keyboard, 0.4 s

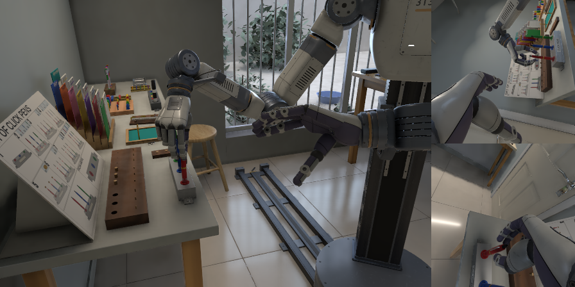R -96 329 731, 0 100 0, -19 0 -98, 23, tips 15 28 124, 24 66 125, 6 66 126, -10 40 66, -21 39 59. L 105 245 519, -83 52 -19, 47 49 -74, 96, tips 15 12 123, 21 -106 124, 4 -106 125, -13 -107 122, -28 -104 102. Base. Camera 453, -1 39 92, 100 4 0

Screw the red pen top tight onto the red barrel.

R> x8 thumb 0 5 0 index 0 -5 0 middle 0 -6 0
